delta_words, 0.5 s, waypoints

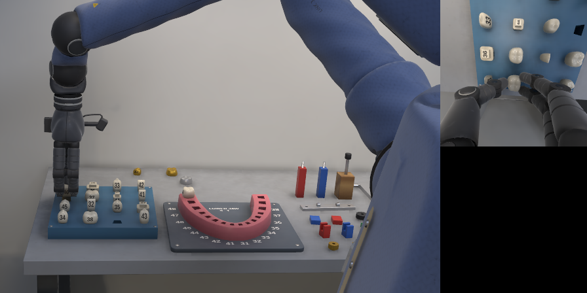R -304 556 1435, -1 100 1, 14 1 -99, 20, tips 0 -22 176, 15 20 178, -15 21 178. Base. Camera 1420, 2 30 95, 100 -7 0

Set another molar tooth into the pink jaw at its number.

R right 28 up 62 near 3 cw 8 close 14t500507498i500495498m500493498 B500500500
